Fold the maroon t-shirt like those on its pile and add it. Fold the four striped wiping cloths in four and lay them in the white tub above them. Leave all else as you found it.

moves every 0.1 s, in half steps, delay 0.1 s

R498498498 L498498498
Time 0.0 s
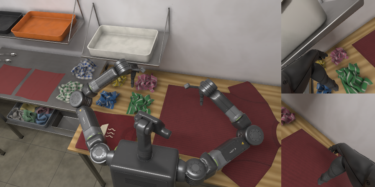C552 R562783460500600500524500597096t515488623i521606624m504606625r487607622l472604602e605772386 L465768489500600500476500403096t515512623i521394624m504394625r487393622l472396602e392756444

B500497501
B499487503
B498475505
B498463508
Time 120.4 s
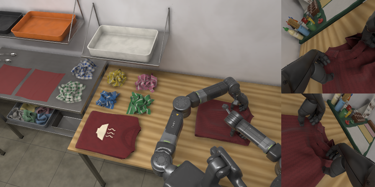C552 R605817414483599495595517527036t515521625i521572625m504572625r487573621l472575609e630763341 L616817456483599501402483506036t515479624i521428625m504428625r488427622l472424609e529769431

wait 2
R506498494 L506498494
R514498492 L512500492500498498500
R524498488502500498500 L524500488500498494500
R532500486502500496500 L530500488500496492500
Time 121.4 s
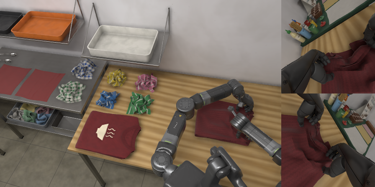C552 R615817410487599496595514528036t515521625i521572625m504572625r487573621l472575609e636763336 L626818453489599500401489503036t515479624i521428625m504428625r488427622l472425609e534771429

R542502485502500496500e520496478 L540500483500498494500
R542502483502500496500 L540502483500498492500
R540502483502500494500 L538502485500496494500
R534502486t500499500i500501500m500501500r500501500l501501500 L532500486502496494500t500501500i500499500m500499500r500499500l500499500
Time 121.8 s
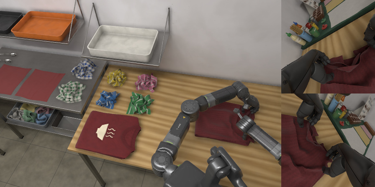C552 R623818407490599497596511528036t515521625i521572625m504572625r487573621l472575609e640763331 L634818451494600500400494501036t515479624i521428625m504428625r488427622l472425609e540772426

R522498488502500494500 L520496490502498494500
R510494490502500494500t500497500i500503500m500503500r500503500l500503500 L508494494500498492500t500503500i500497500m500497500r500497500l500498500
R500484492502500492500t500496500i500503500m500503500r500503500l500503500 L500484498500498492500t500503500i500497500m500497500r500497500l500497500
R494476494502500492500t500497500l500502500 L496474500500500492500
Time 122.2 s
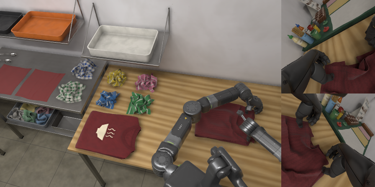C552 R626817406493600499596507528041t515519625i521575625m504575625r487575621l472578609e642762329 L637818450498600500400498499041t515481624i521425625m504425625r488425622l472423609e541772425

R492462494502500492500t500496500i500504500m500504500r500504500l500504500 L492460502500500492500t500504500i500496500m500496500r500496500l500496500e486482508
R490456494502500492500t500498500i500502500m500502500r500502500l500502500 L490454500500500494500t500502500i500498500m500498500r500498500l500498500
R488456494502500492500t500496500i500504500m500504500r500504500l500504500 L488456502500500496500t500504500i500496500m500496500r500496500l500496500
R488468496l500502500 L490466500500500496500l500498500
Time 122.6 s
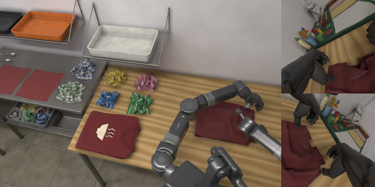C552 R625810405499600500596501528048t515516625i521578625m504578625r487579621l472581609e641758329 L636810450502600500400502499048t515484624i521422625m504422625r488421622l472419609e537769427

R494480498 L494482500
hold
hold
hold
hold
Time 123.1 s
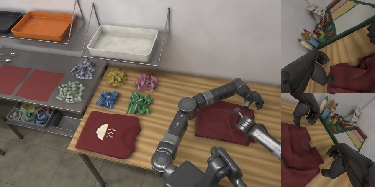C552 R624808405500600500596500528052t515513625i521580625m504580625r487581621l472583609e640757329 L635808451503600500400503499052t515486624i521420625m504420625r488419622l472418609e536768428

R490504504500502498500t500499500m500501500r500501500l500501500 L492502504500504500500t500501500i500499500m500499500r500499500l500499500
R482510512500506498500t500498500i500502500m500502500r500502500l500502500 L488508512500508502500t500502500i500498500m500498500r500498500l500498500
R474520520500510498500 L482518520500514502500l500498500
R472526524500514500500t500498500m500502500r500502500l500502500 L482526520500518502500t500502500i500498500m500498500r500498500l500498500
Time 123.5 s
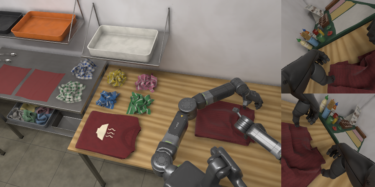C552 R621810407501600500597499524055t515512625i521582625m504582625r487582621l472584609e638758333 L633810453503600500400503504055t515488624i521418625m504418625r488418622l472416609e536770428

R480530518500512500500e474514532 L486530514500516502500
R488530508502510500500 L492530506500512502500
R498530500 L496528498
R498530498 L500528496502502502500
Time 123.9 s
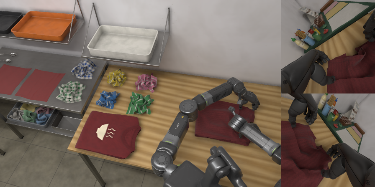C552 R618817410501600500598499518057t515511625i521582625m504583625r487583621l472586609e634761337 L631816455501600499401502513057t515489624i521417625m504417625r488417622l472415609e538773427

R500526498 L500526496
R498522498 L498524496
R500518496 L498516498
R500512496 L498512498
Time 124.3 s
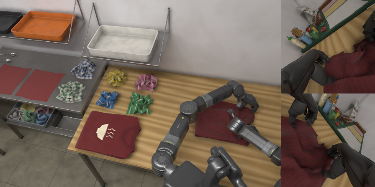C552 R618821410500600501598499518057t515511625i521582625m504583625r487583621l472586609e634764338 L631821455501600500401501513057t515489624i521417625m504417625r488417622l472415609e538776427

R500508496 L500508496
R500508498 Lt501501500
Ri500501501 L500506498t501501500
R500508498
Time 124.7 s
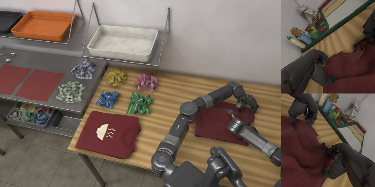C552 R618822410500600501598500518057t515511624i521583625m504583625r487583621l472586609e634765338 L632822455501600500401501513057t514489624i521417625m504417625r488417622l472415609e538776427

R500508498498500498500t501500500 L498506498
Ri499501500
Lt502501500
hold
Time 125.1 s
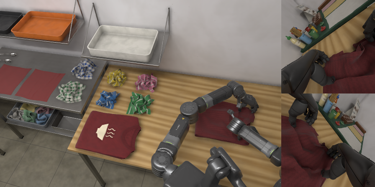C552 R618822410500600500598500518057t514511624i520583626m504583625r487583621l472586609e634765338 L632822455500600500401500513057t514489624i521417625m504417625r488417622l472415609e539776427

hold
R498506496t501503500i500499500m500499500r500496500l500495500 L496504498t501497500i500502500m500501500r500504500l500505500
R496506496t501511500i500495500m500497500r500495500l500494500 L494504500t501490500i500505500m500502500r500506500l500506500
R494506496t502520498i500490499m500495499r500495500 L492506500t502482498i500510499m500505499
R494506496t502527495i500486498m500492499r500497500l500498500 L492504498t502473496i500514499m501508499r500504500l500503500
R496508496t502526495i500487498m500492499r500495500l500496500 L494504498t502475495i500513499m501508499r500504500l500504500
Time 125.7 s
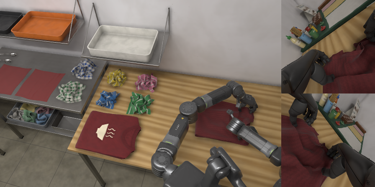C552 R617822410500600500598499518036t516525623i521574625m504578624r487578621l472580609e634765338 L630822455500600500401500513037t515476623i521426624m504422625r488423622l472421609e537776427

R498506496t501519495i500488498m500491499r500493500l500493500 L496504498t502480495i500511498m500509499r500506500l500506500
R496504496t500508498i500492499m500492499r500492500l500492500 L494502498t501491498i500508499m500508500r500508500l500508500
R494504494t500502500m500494500r500492500l500493500 L492502500t500499501r500508500l500508500
R492504496t499498501i500497500r500494500l500495500 L492502500t499503502i500503500r500507500l500507500
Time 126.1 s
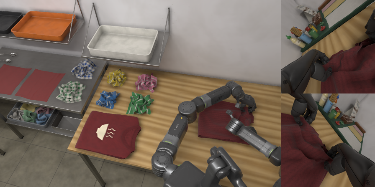C552 R617822410501600500598499518016t517538620i521567624m504570624r487570622l472571609e633765338 L630822455501600500401501513014t516461620i521435624m504430625r488431622l472429609e536777428

R492504496i500497500m500497500r500495500l500496500 L492502500t499504502m500503500r500505500l500505500
R490504496t499499501m500497500 L490502500t499505502i500501501r500504500l500504500
R490504496t499502500i500495499m500497500l501498500 L490502500500500500500t500503501i500502500
R490504496t500510497i500491498m500495499r501498500 L490502500t500499500i500504500m500503500r500502500
